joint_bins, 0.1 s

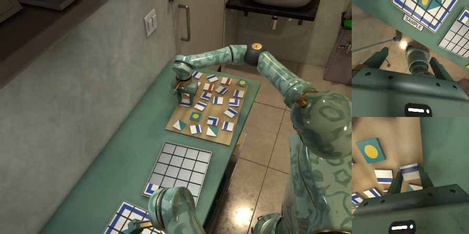R joints 115 59 -103 79 -117 104 -95, 577 -428 878, 0 0 -100, 99 -16 0, 43. L joints 151 48 -111 102 164 -121 93, 477 250 1087, 1 0 -100, 1 -100 0, 110. Torso joints 201. Base. Camera 391 454 1801, 17 -64 -75, -98 -18 -8

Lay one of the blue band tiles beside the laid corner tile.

131 128 128 128 127 131 127 90 128 128 128 128 128 128 128 255 128 128 128 128
